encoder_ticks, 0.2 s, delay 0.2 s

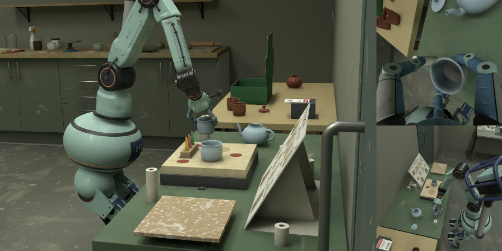R joints 19 16 135 67 49 26, 332 52 877, 16 64 -76, -17 -73 -66, 71, tips 0 -39 146, 41 20 146, -40 20 146. Torso joints 214. Base. Camera 769 -2018 1362, -24 94 -24, 97 24 -3
2259,2226,3585,2816,2603,2341,71,0,-39,146,41,20,146,-40,20,146,214,0,0,2048

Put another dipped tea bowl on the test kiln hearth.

2318,2155,3575,2790,2621,2451,56,0,-39,146,31,18,145,-30,18,145,214,0,0,2048
